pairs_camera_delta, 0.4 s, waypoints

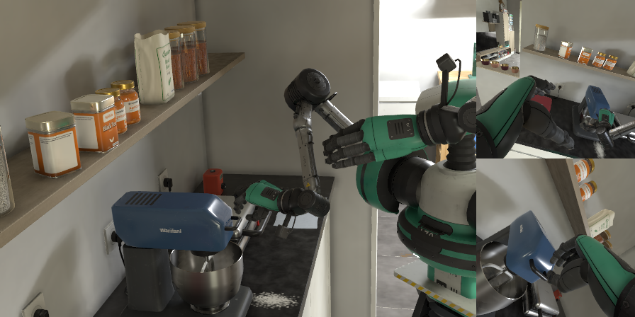R 18 140 1597, -36 48 80, -77 -64 3, 15, tips 16 33 123, 21 63 125, 4 65 125, -12 67 122, -27 69 109. L 216 -20 1115, -27 34 90, 96 4 27, 96, tips 15 12 123, 21 -106 124, 4 -106 125, -13 -107 122, -28 -104 102. Camera 972, -6 -95 -32

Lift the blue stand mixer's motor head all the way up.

R: position x=+0 y=+11 z=+13 rotation rx=+3.7 ry=-1.0 rz=-0.5 grip=+8 thumb thumb_x=-1 thumb_y=-6 thumb_z=+2 index index_x=+0 index_y=+3 index_z=+1 middle middle_x=+0 middle_y=+2 middle_z=+0 ring ring_x=+0 ring_y=+0 ring_z=+0 little little_x=+0 little_y=+0 little_z=+0 | L: position x=+0 y=+0 z=+0
